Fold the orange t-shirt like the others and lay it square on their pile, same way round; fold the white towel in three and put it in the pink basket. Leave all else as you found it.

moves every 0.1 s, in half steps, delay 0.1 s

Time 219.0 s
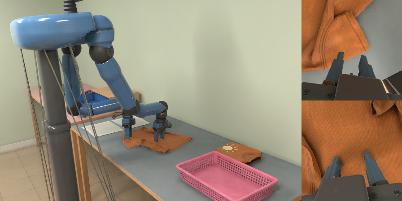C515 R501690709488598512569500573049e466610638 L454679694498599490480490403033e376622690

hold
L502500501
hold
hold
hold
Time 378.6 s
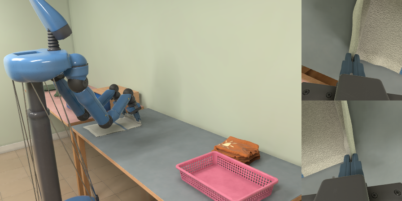C515 R464679786530593519578464551004e413656709 L432680835531593520422537449004e360663779

R463484475518500474500 L462482477518500474500
R463488475519500472500 L461488476517500473500
R463492475518500471500 L461494476517500473500
R463498475517500473500 L461498476518500474500
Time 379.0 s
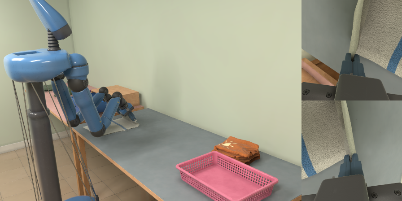C515 R455677781548582531569442544004e402664695 L424677830549582531432558456004e343669766

R463502475517500473500 L462502477519500472500
R465506477518500471500 L465506477518500471500
R467512478519500472500 L467510478518500474500
R469516479518500474500 L467514480518500474500
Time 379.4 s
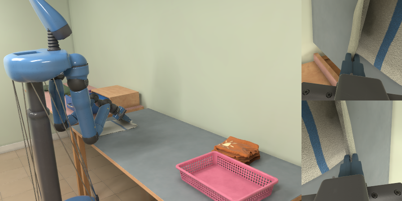C515 R448678776564565541555424535004e394669679 L416678825564565541445576465004e325669749

R474516482513500478500 L471516482513500478500
R476516485509500485500 L475516487510498483500
R483518490505500491500 L482516491
R489516491 L488516493504500498500
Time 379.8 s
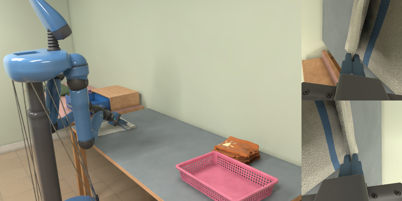C515 R442681772571554546545416529004e392669668 L410681821571554546455584471004e315666738

R492512493 L491512495
R494508494 L493510496
hold
hold
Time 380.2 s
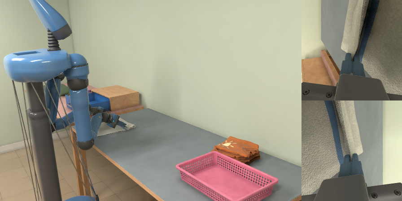C515 R441683771571554546545416529004e391670667 L409684820571553546455585471004e314665736

R500500500
hold
R500500500500502500510 L500498500500500500510
R500500500501502498505 L500498500501500498505
R502500501501500498511 L499498502501500498511
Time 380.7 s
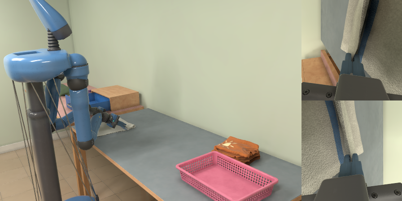C515 R441683771571554546545416529004e391670667 L409683820571554546455584471004e314665736

R503500499501500498500
R501500498501502498516 L502498501501500498516
R498498499 L501498498
R497498501500500500504 L499498497500500500510
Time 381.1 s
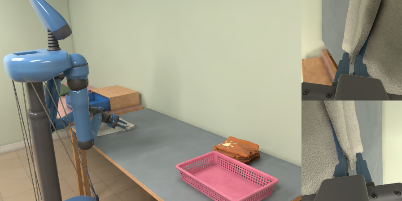C515 R441683771572553545545415528020e391670667 L409683821572553546456585472020e314665736

R498496499 L498496499
R497496498 L497496498
R491494495499500502500 L491494495499500502500
R487494490 L486494492
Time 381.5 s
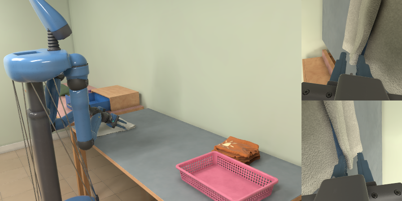C515 R440682771571553545545415529024e391670667 L408682820571553546455585471024e313665735

R482492487499500502500 L481492489497500501500
R481490486498500503500 L479490488496500502500
R481488489 L481490489
R482488491498500503500 L484488488500500504500
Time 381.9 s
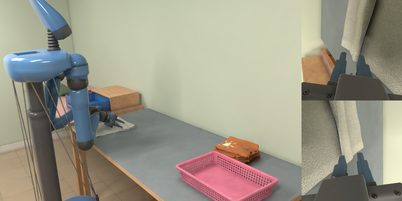C515 R436680768570555545546416530024e391670665 L404680818570555545454584470024e312663732

R484486495495500509500 L487486490495500509500
R489482498492500514497 L491482492492500514497
R490480501490500517500 L495480492490500517500
R492478502487500518500 L497480493489500519500
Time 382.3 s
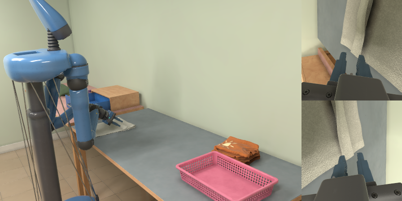C515 R433677767565564542554423534021e391669669 L402677815565563542447577466024e313664734

R496478502487500518500 L500480496487500518500
R498482503488500521494 L504482498486500519500
R503486507488500521500 L508486502488500521494
R510488511489500519497 L513488506488500521491
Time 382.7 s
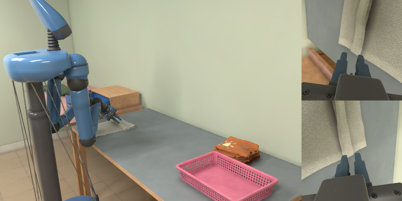C515 R432673768556575536563433540015e392669676 L402673815556574536438567459015e319667742

R516492517489500519500 L519492507486500519500
R517494518489500519500 L523492509487500518500
R512496512491500511500 L515496507
L505498503498500503500
